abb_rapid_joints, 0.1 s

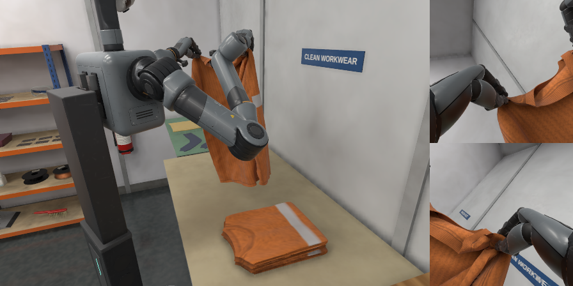R joints 21 49 -11 143 21 -49 40, 544 -117 726, 73 37 -58, 51 27 82, 2, tips 14 33 124, 24 51 125, 6 52 126, -13 49 122. L joints 32 20 -49 139 -56 -94 48, 464 88 720, 87 21 -44, -42 -11 -90, 0, tips 17 -38 124, 24 -50 125, 6 -48 125, -13 -47 121. Torso joints 942. Base. Camera -320 -872 791, 61 69 -38, 73 -68 -6
T_ROB_R: MoveAbsJ [20.6,49.3,-11.0,142.6,21.0,-48.9,40.0], vmax, fine, tool0;
T_ROB_R: g_MoveTo 2.1;
T_ROB_R: Set_thumb [14.4,33.0,124.5];
T_ROB_R: Set_index [23.8,51.0,125.1];
T_ROB_R: Set_middle [5.6,52.1,126.0];
T_ROB_R: Set_ring [-12.7,48.8,121.8];
T_ROB_L: MoveAbsJ [31.8,20.3,-49.5,139.3,-56.4,-94.4,47.7], vmax, fine, tool0;
T_ROB_L: g_MoveTo 0.0;
T_ROB_L: Set_thumb [17.1,-37.7,124.3];
T_ROB_L: Set_index [23.7,-49.7,124.7];
T_ROB_L: Set_middle [5.6,-48.1,125.0];
T_ROB_L: Set_ring [-12.6,-47.4,121.1];
Set_torso [941.7];
Set_base [0.0,0.0,0.0];

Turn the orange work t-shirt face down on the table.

T_ROB_R: MoveAbsJ [21.2,49.0,-11.0,142.4,20.7,-48.8,40.2], vmax, fine, tool0;
T_ROB_R: g_MoveTo 0.0;
T_ROB_R: Set_thumb [18.8,56.0,116.8];
T_ROB_R: Set_index [22.9,38.9,120.4];
T_ROB_R: Set_middle [5.6,44.0,121.7];
T_ROB_R: Set_ring [-12.5,47.7,120.8];
T_ROB_L: MoveAbsJ [32.3,19.7,-48.9,139.3,-56.4,-94.2,46.8], vmax, fine, tool0;
T_ROB_L: Set_thumb [18.9,-59.1,116.3];
T_ROB_L: Set_index [22.7,-37.0,119.7];
T_ROB_L: Set_middle [5.6,-41.5,121.4];
T_ROB_L: Set_ring [-13.1,-48.2,121.0];
